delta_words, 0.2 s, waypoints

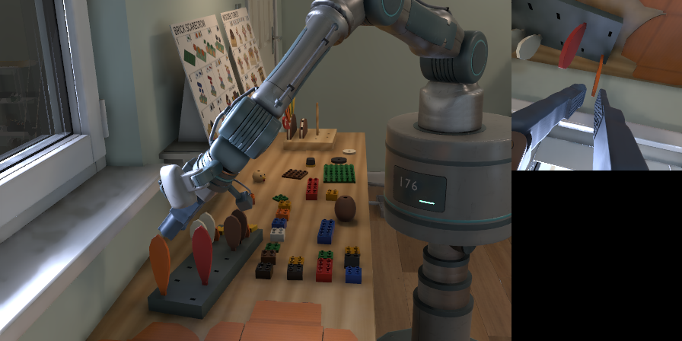R -168 401 908, -61 77 21, -33 0 -94, 19. Base. Camera 569, -1 31 95, 100 4 0

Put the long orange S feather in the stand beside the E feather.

R left 3 down 4 near 1 tipaway 0
